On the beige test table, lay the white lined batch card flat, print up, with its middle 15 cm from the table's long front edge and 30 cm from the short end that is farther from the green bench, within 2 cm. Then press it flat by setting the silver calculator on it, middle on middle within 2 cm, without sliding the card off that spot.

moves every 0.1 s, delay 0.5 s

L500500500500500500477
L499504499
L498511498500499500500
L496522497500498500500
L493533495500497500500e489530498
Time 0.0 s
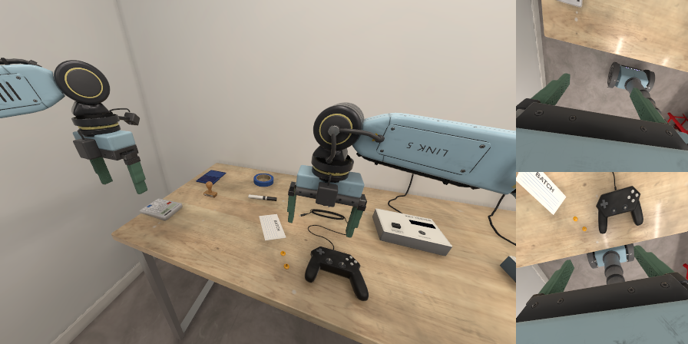C527 R533570321500600499594500465110e592524276 L421553337500600500593499464110e376511279

L493542494500496500500e490525494
L495549493500495500500e492514490
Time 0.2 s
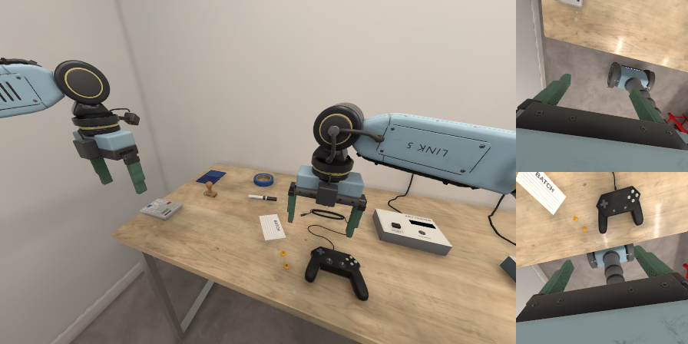C527 R533570321500600499594500465110e592524276 L421554337500600500594500465087e375512279

L503551496500495500500e496514498
L515549502500494500500e499533513
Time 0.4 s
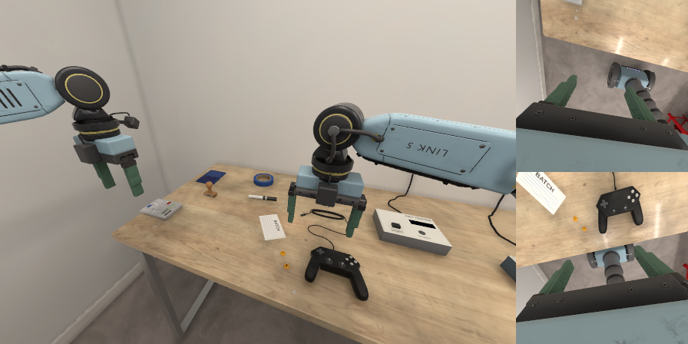C527 R533570321500600499594500465110e592524276 L420558337500600500594500466087e374516279

L521538506500494500500e504562526
L524521509500495500500e511574528
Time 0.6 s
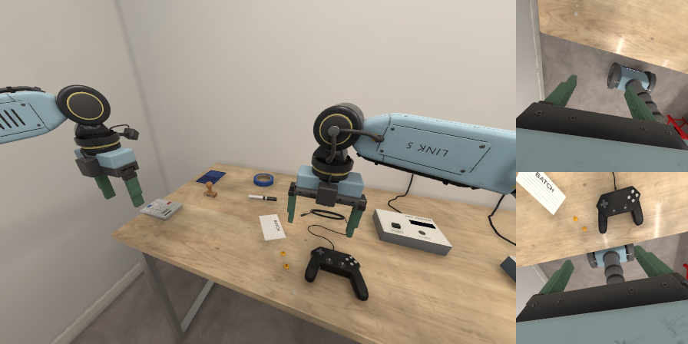C527 R533570321500600499594500465110e592524276 L418570335501600500595499470087e372522278

L525509509500496500500e518560528
L526505510500497501500e521538527
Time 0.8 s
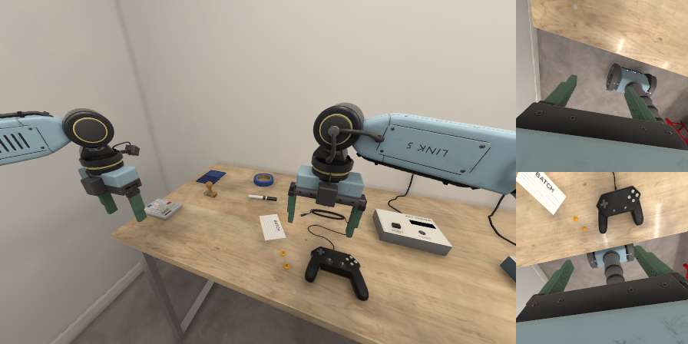C527 R533570321500600499594500465110e592524277 L419580335501600500596499473087e370525277

L530506512500496501500e525527529
L540504517500495500500e532522535
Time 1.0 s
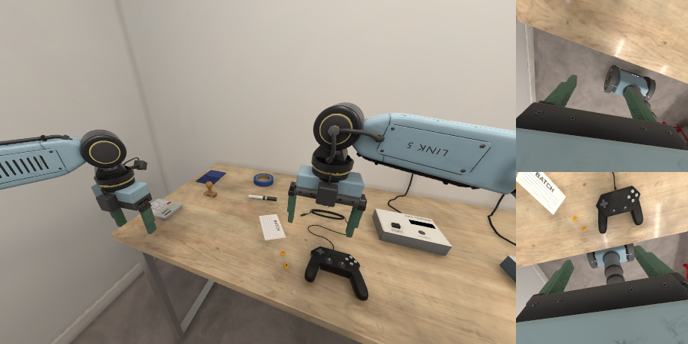C527 R533570321500600499594500465110e592524276 L423587336501600500597499477087e371537282

L549502521500494500500e538516539
L551501522500493500500e539504538
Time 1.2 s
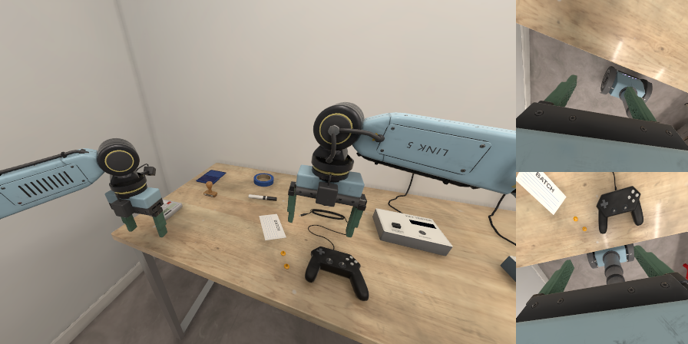C527 R533570321500600499594500465110e592524276 L430589338501600500598499480087e375551288

L551501521501493500500e539496535
L550501521501493500500e538491531
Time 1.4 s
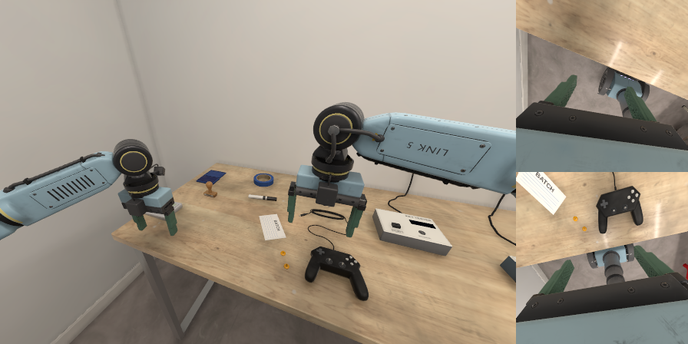C527 R533570321500600499594500465110e592524276 L436590341500600500599500484087e380557294

L550501522501493500500e538486528
L551501522501493499500e540482526
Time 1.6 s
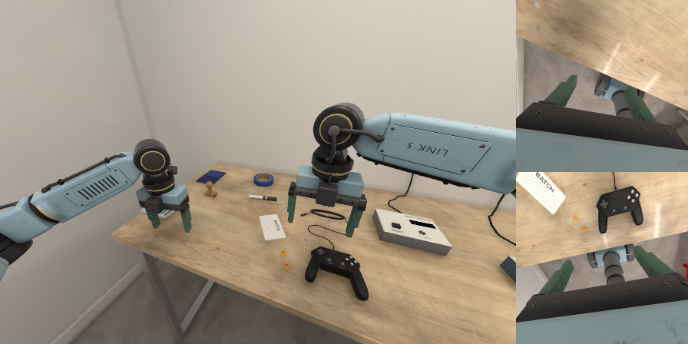C527 R533570321500600499594500465110e592524276 L447591346500600499599500488087e388561303

L551501522501493499500e543485523
L550501522500493499500e548491520
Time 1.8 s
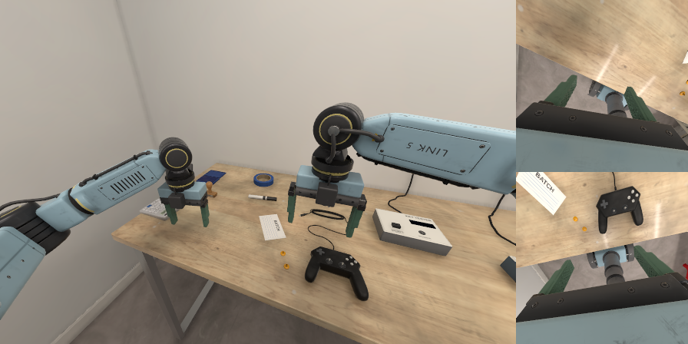C527 R533570321500600499594500465110e592524276 L455591349500600499600500492087e397560311

L550502521500493500500
L550503521501494500500
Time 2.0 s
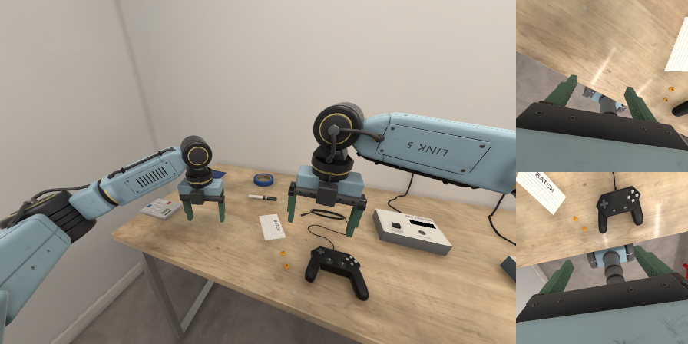C527 R533570321500600499594500465110e592524276 L466591354499600500600501498087e405557317

L550507521501495499500
L548513521500495499500
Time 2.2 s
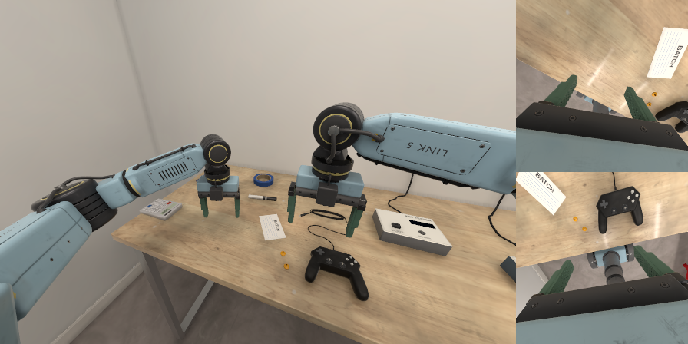C527 R533570321500600499594500465110e592524276 L477591359500600500600500503087e415553322

L540522518500496499500
L529530512
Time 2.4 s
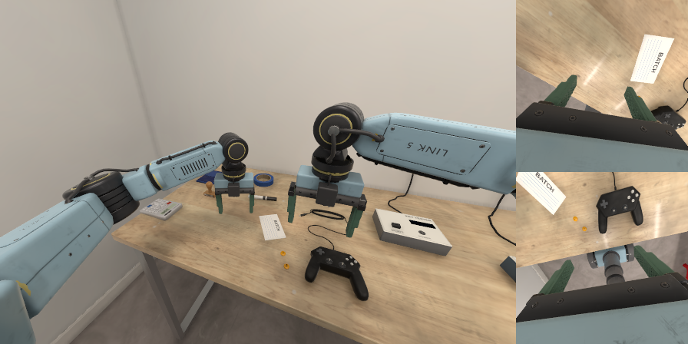C527 R533570321500600499594500465110e592524276 L488592363499600499600501508087e426552326

L516532507
L506526503
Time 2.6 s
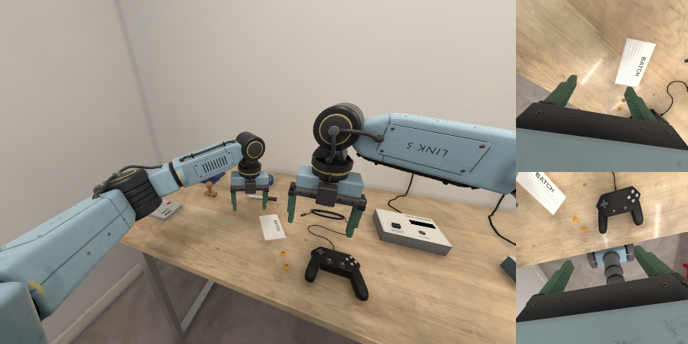C527 R533570321500600499594500465110e592524276 L498593368499600500599501512087e438552328

L501516501
L499508500
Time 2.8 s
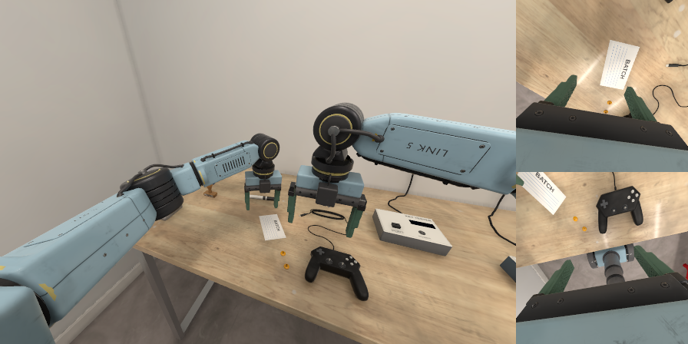C527 R533570321500600499594500465110e592524276 L508596372499600499599501516087e449552328

hold
L500500500
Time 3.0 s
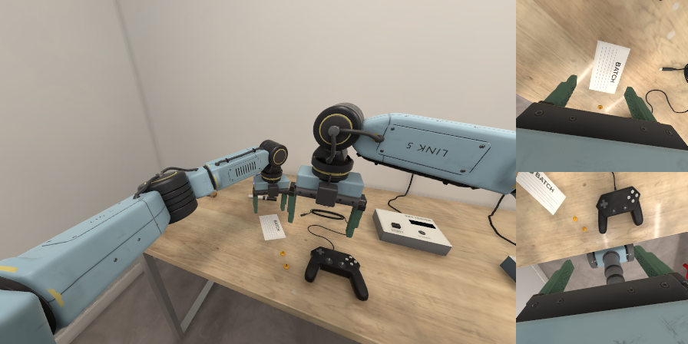C527 R533570321500600499594500465110e592524276 L512603373499600499599501516087e454554327

hold
hold
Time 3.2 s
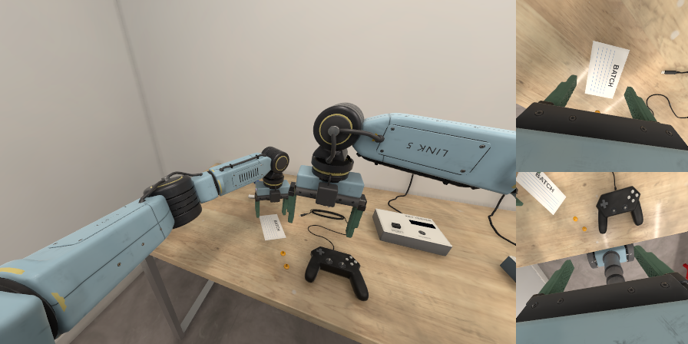C527 R533570321500600499594500465110e592524276 L512607374500600500599500516087e455556327

L501507500
L502514501
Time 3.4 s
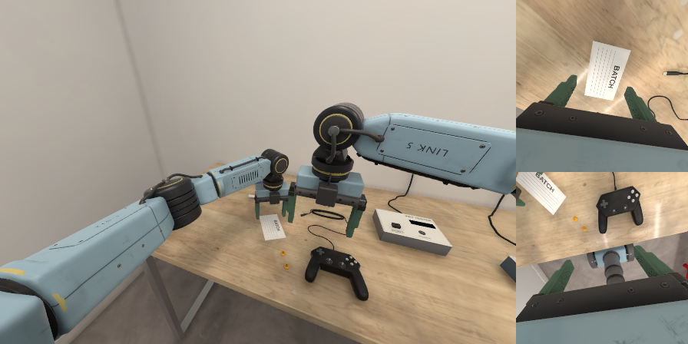C527 R533570321500600499594500465110e592524276 L512607374500600500599500516087e454557327

L503521501500500499500
L503523501501499498500
L502519501
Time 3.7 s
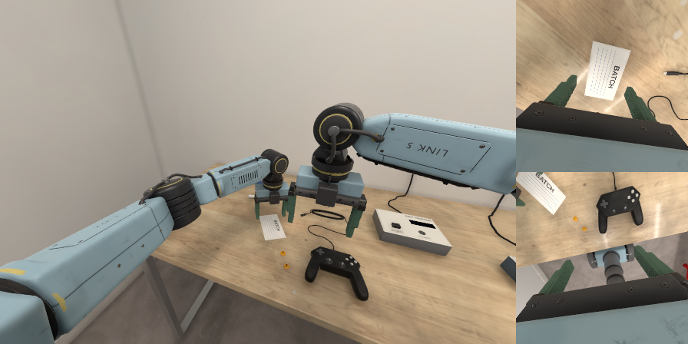C527 R533570321500600499594500465110e592524276 L512607374500600500599500516087e454557327

L501514500
L501510500
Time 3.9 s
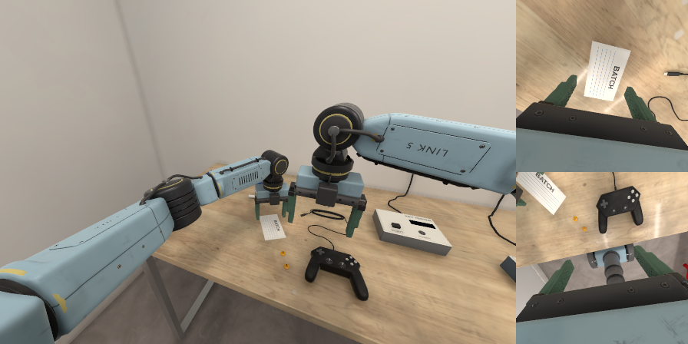C527 R533570321500600499594500465110e592524276 L513611374500600500599500516087e455558326

L500508500
L500505500
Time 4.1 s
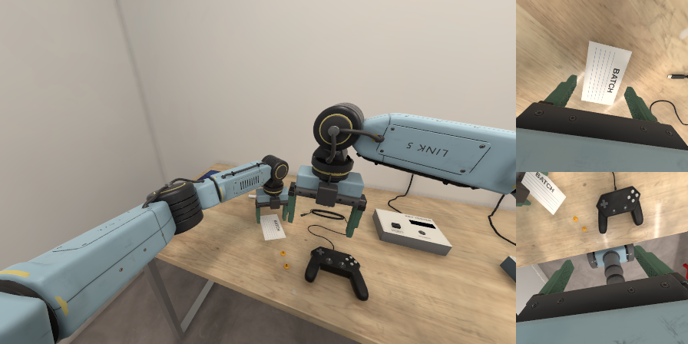C527 R533570321500600499594500465110e592524276 L513615374501600500599499516087e455560326

hold
L500502500500500500497
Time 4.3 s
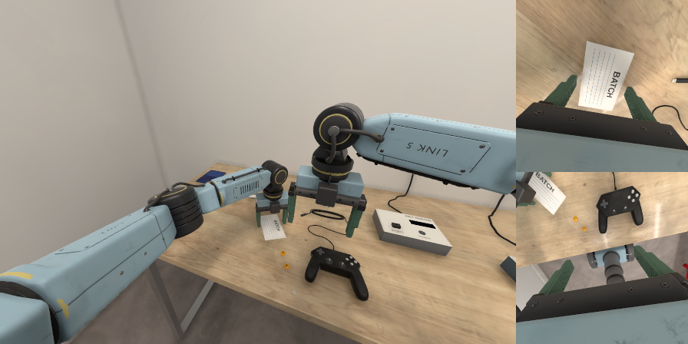C527 R533570321500600499594500465110e592524276 L513619374502600500599498517087e456562325

hold
L500502500500500500497
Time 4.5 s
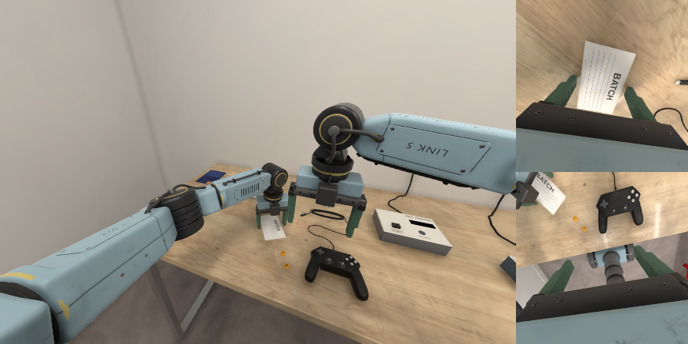C527 R533570321500600499594500465110e592524276 L513620374502600501599498517087e456562325

hold
L501502500500500499497
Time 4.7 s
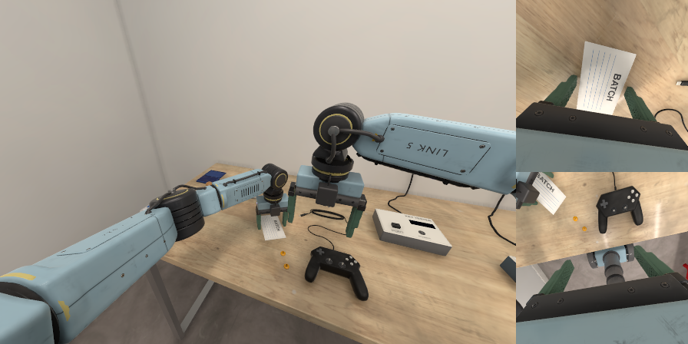C527 R533570321500600499594500465110e592524277 L513620374502600501599498517087e456562325

hold
L501502500500500500497
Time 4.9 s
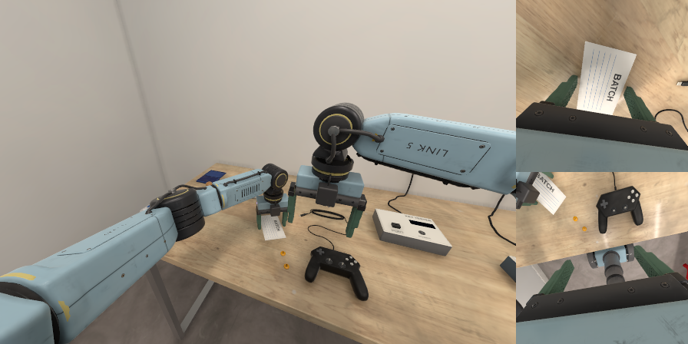C527 R533570321500600499594500465110e592524276 L513620374501600501599499517084e457562325

hold
L501502500500500499497
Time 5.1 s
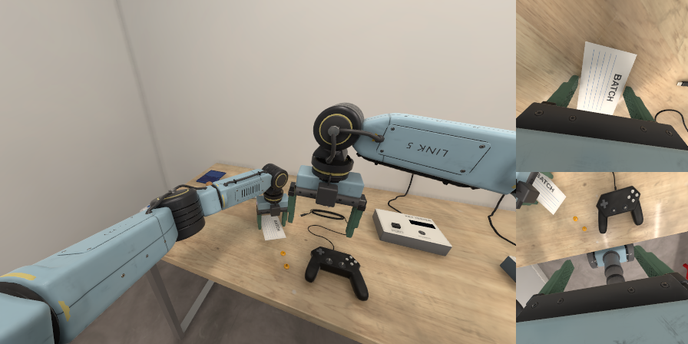C527 R533570321500600499594500465110e592524276 L513620374501600501599499517079e457562325

hold
hold
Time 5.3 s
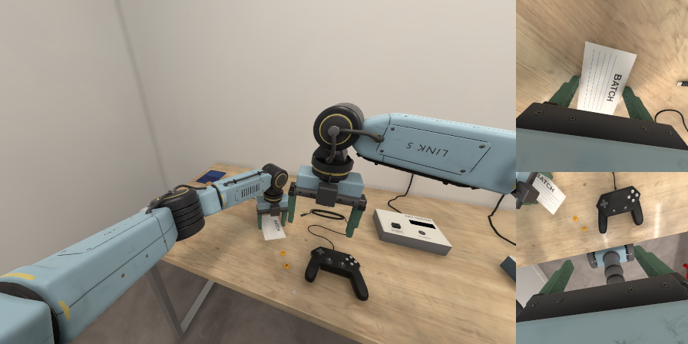C527 R533570321500600499594500465110e592524277 L513620374501600501599499517076e457562325

hold
L500500500
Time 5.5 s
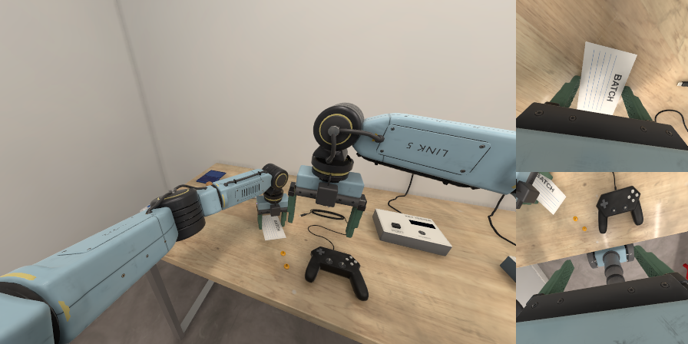C527 R533570321500600499594500465110e592524276 L513620374501600501599499517076e457562325

L500496500
L500490500
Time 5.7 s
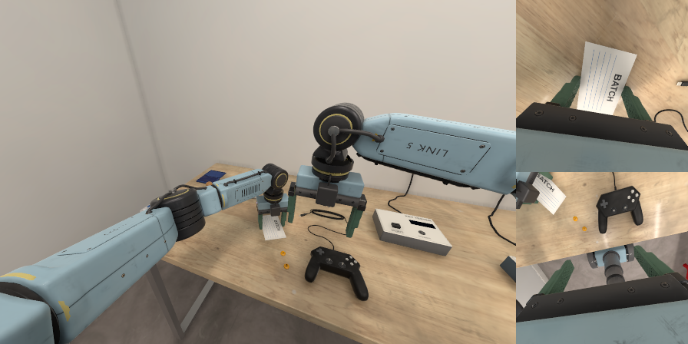C527 R533570321500600499594500465110e592524276 L513620374501600500599499517075e457562325

L500484500e497489504
L500484500e498489504
L500486500
L500492500
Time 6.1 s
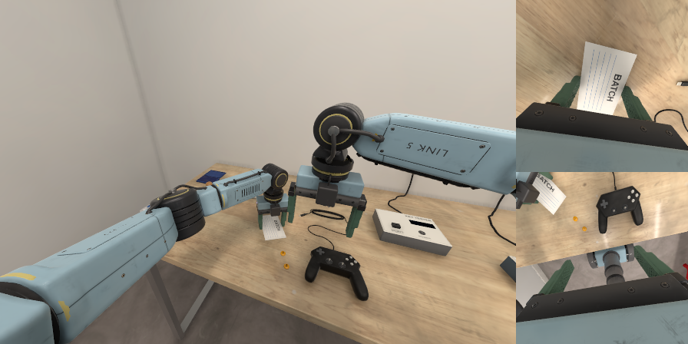C527 R533570321500600499594500465110e592524276 L513619374501600500599499517075e456562325

L500496500
hold
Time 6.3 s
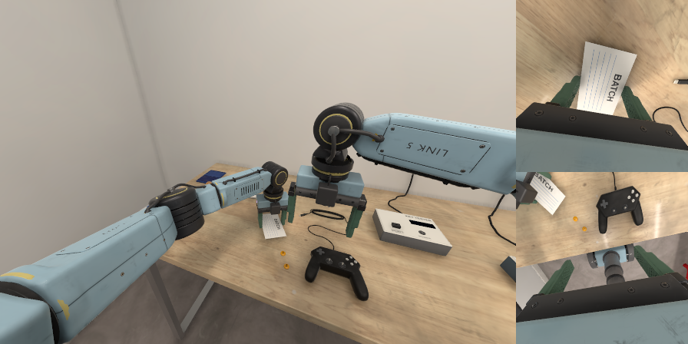C527 R533570321500600499594500465110e592524276 L513615374502600501599498517075e456560326

L500500500
hold
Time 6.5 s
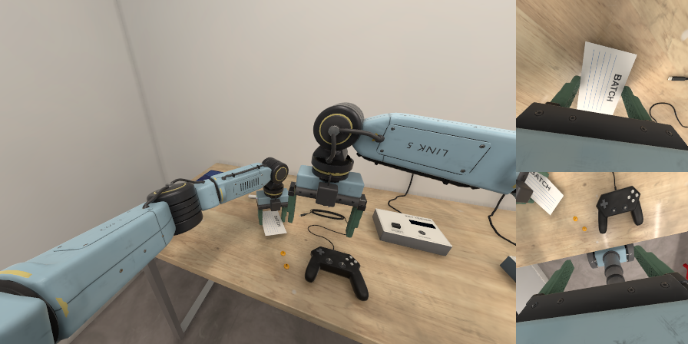C527 R533570321500600499594500465110e592524276 L513613374502600500599498517075e455559326

L496500500
L491500500
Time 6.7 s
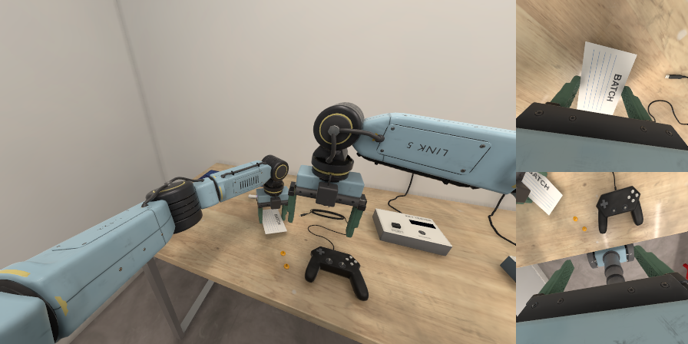C527 R533570321500600499594500465110e592524276 L513612374502600500599498517075e455558326

L482500500
L473500500
L464500501
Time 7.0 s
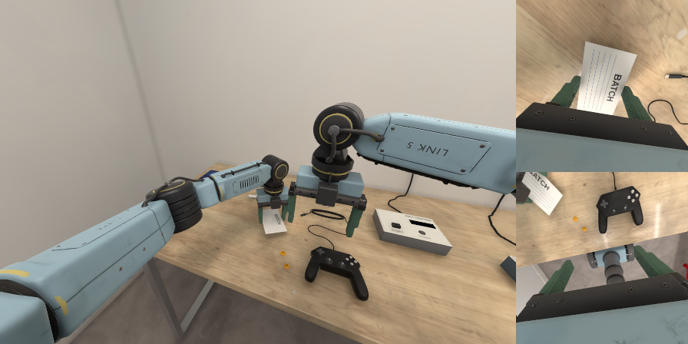C527 R533570321500600499594500465110e592524276 L513612374502600500599498517075e455558326

L456501500
L452501500
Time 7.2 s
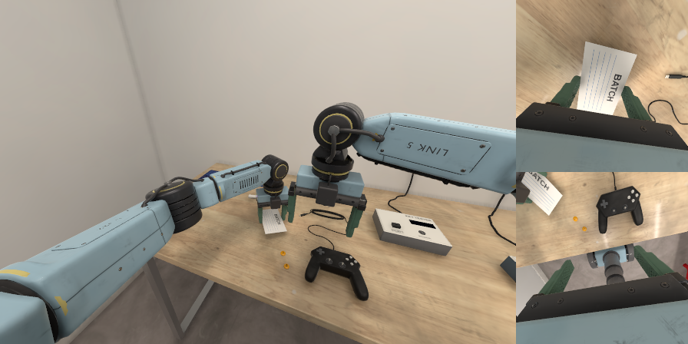C527 R533570321500600499594500465110e592524276 L512612374502600501599498517075e453559326

L450500500
L450500500
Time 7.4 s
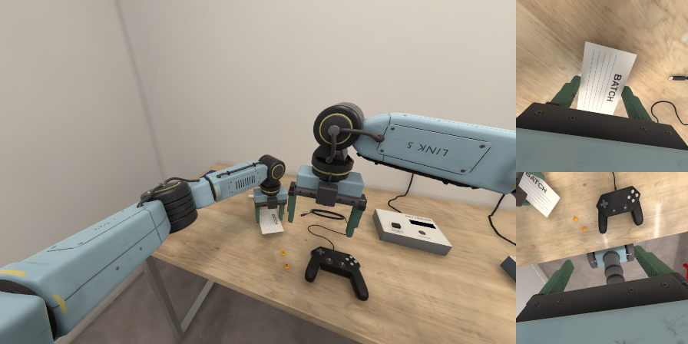C527 R533570321500600499594500465110e592524276 L508612374502600501599498517075e447559327

L450500500499500500500e460497490
L451501500e463493490
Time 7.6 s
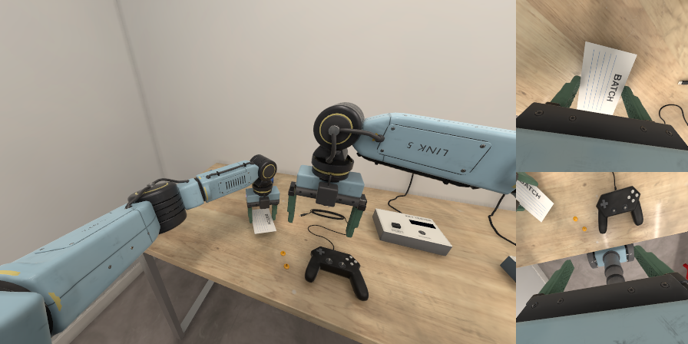C527 R533570321500600499594500465110e592524276 L497612374502600501599498517075e439560326

L450500500e464494488
L452501500
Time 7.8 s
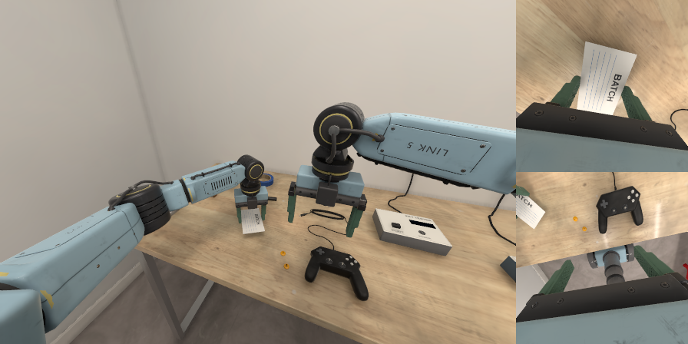C527 R533570321500600499594500465110e592524276 L489612374502600501599498517075e429561325

L454504500
L464510500
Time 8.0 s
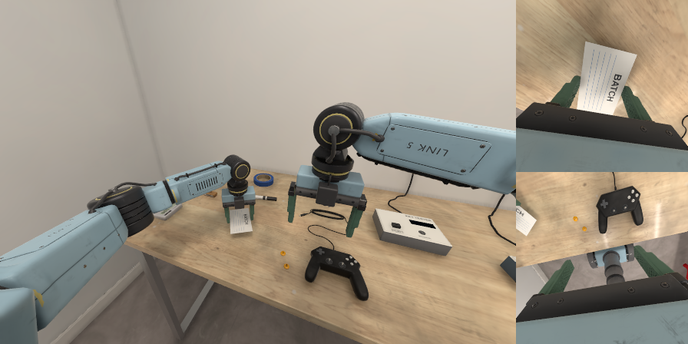C527 R533570321500600499594500465110e592524276 L478612374502600501599498517075e420560323

L477516500
L490517500
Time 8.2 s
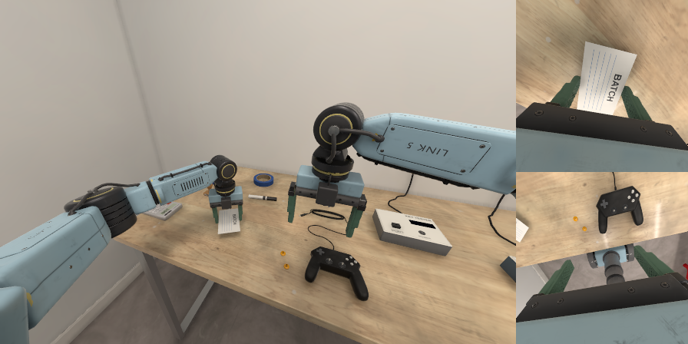C527 R533570321500600499594500465110e592524276 L468612374502600500599498517075e412559320

L496514500
L499509500
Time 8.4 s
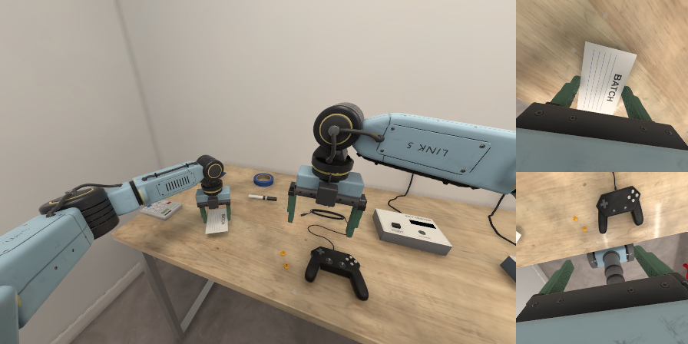C527 R533570321500600499594500465110e592524276 L457613374502600501599498517075e406559317

hold
hold
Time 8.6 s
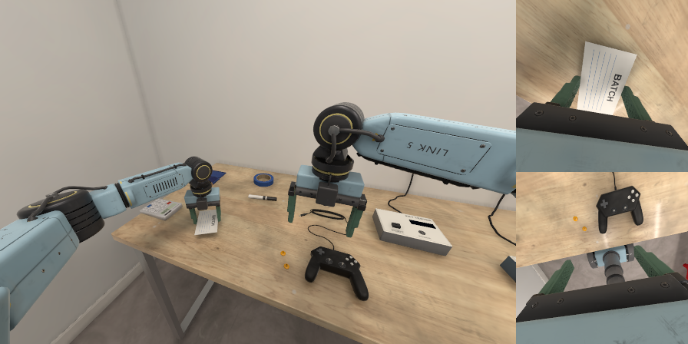C527 R533570321500600499594500465110e592524276 L450615374502600500599498517075e403559315

hold
L500500500
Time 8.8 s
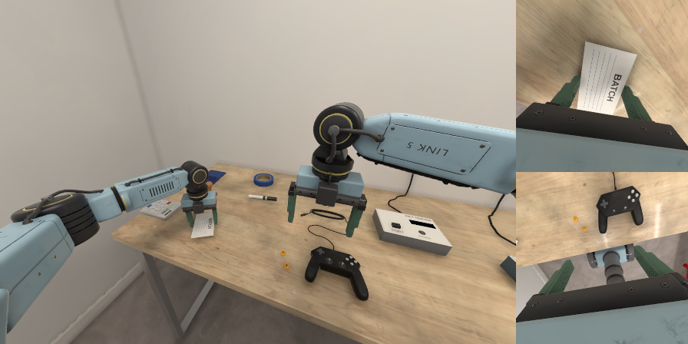C527 R533570321500600499594500465110e592524276 L449619374502600500599498517075e403560315

hold
hold
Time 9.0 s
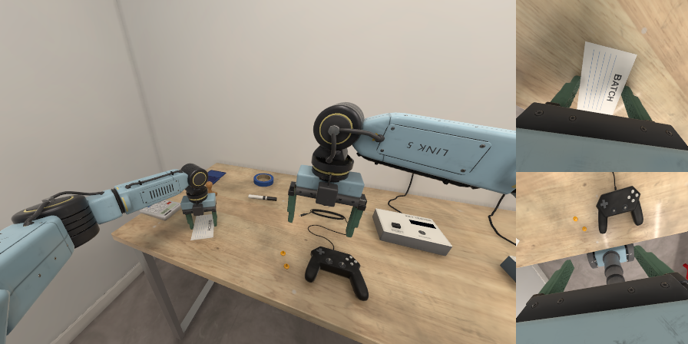C527 R533570321500600499594500465110e592524277 L449620374502600501599498517075e403561315

hold
L500500501500500500514
hold
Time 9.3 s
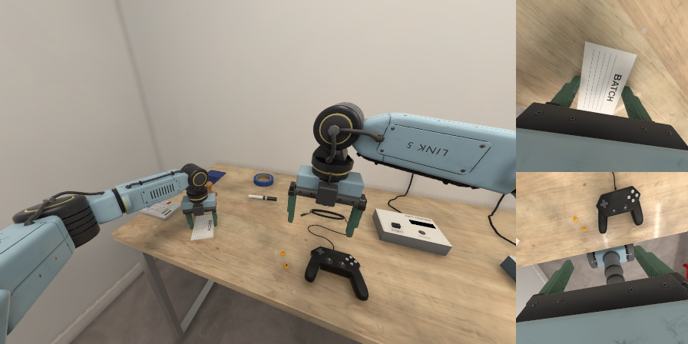C527 R533570321500600499594500465110e592524276 L449620374502600500599498517075e403561315

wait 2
L500498500
L500493499
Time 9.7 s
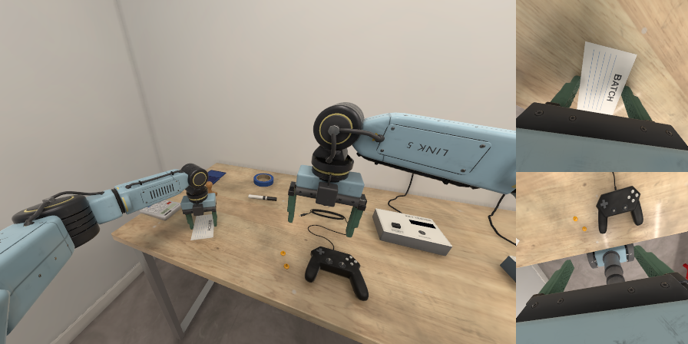C527 R533570321500600499594500465110e592524276 L449620374502600500599498517076e403561315

L500484500501497500520
L497473502502492501500
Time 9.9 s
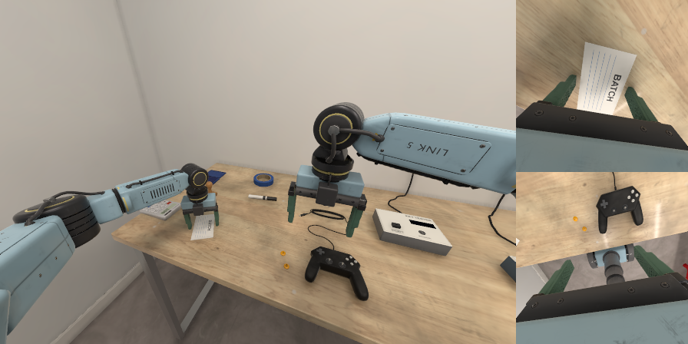C527 R533570321500600499594500465110e592524276 L449620374502600500599498517089e403561315

L491468505502487502500
L482471509503484503500
L473480513503483503500
